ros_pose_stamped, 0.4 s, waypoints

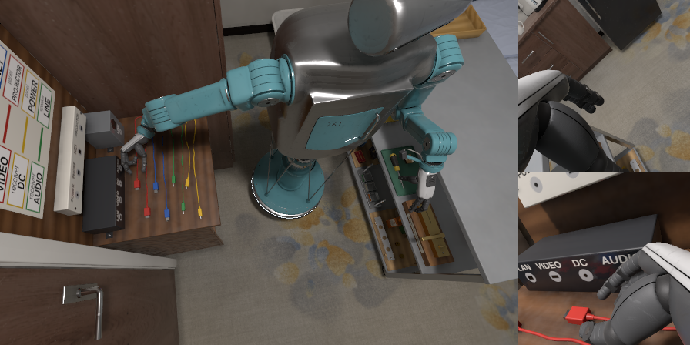R 26 -709 37, 87 -1 -49, -1 -100 0, 19, tips 15 23 124, 15 71 125, 6 43 75. L 336 238 127, -6 0 -100, -100 0 6, 96, tips 15 12 123, 21 -106 124, 4 -106 125. Base. Camera 466 -368 994, -33 12 -94, 21 98 5
right_pose: {position: {x: 0.0258, y: -0.7094, z: 0.0374}, orientation: {x: 0.864, y: -0.005, z: 0.503, w: 0.002}}
right_gripper: {position: 0.0193}
right_thumb: {thumb_x: 0.0151, thumb_y: 0.0229, thumb_z: 0.1241}
right_index: {index_x: 0.0154, index_y: 0.0711, index_z: 0.1252}
right_middle: {middle_x: 0.0062, middle_y: 0.0434, middle_z: 0.0746}
left_pose: {position: {x: 0.3356, y: 0.2385, z: 0.1274}, orientation: {x: 0.707, y: -0.707, z: -0.020, w: 0.021}}
left_gripper: {position: 0.0960}
left_thumb: {thumb_x: 0.0151, thumb_y: 0.0120, thumb_z: 0.1231}
left_index: {index_x: 0.0212, index_y: -0.1057, index_z: 0.1242}
left_middle: {middle_x: 0.0041, middle_y: -0.1062, middle_z: 0.1253}
base: {forward: 0.0000, left: 0.0000, turn_left: 0.000}

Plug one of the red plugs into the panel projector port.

right_pose: {position: {x: 0.0585, y: -0.7192, z: 0.0148}, orientation: {x: 0.865, y: -0.006, z: 0.501, w: 0.004}}
right_thumb: {thumb_x: 0.0154, thumb_y: 0.0223, thumb_z: 0.1239}
right_index: {index_x: 0.0153, index_y: 0.0712, index_z: 0.1251}
right_middle: {middle_x: 0.0062, middle_y: 0.0436, middle_z: 0.0750}
left_pose: {position: {x: 0.3357, y: 0.2385, z: 0.1273}, orientation: {x: 0.707, y: -0.707, z: -0.020, w: 0.021}}
base: {forward: 0.0000, left: 0.0001, turn_left: 0.000}
